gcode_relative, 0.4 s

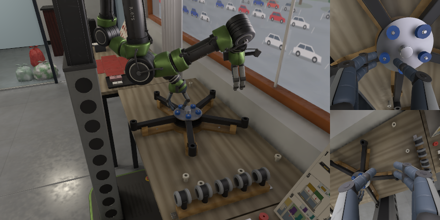R 444 -283 346, 16 0 -99, -35 -94 -5, 38, tips 0 -28 146, 12 27 147, -12 27 147. L 307 2 119, 0 0 -100, 90 -44 0, 36, tips 0 27 145, 12 -25 146, -12 -26 146. Base. Camera -85 -1026 740, 26 83 -50, 95 -32 -3

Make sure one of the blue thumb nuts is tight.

T1 G91 G1 X-19.2 Y65.4 Z-59.3 A-13.3 B-5.1 C41.7 S38.3
T2 G91 G1 X31.8 Y64.6 Z65.4 A-0.2 B0.0 C17.4 S35.6
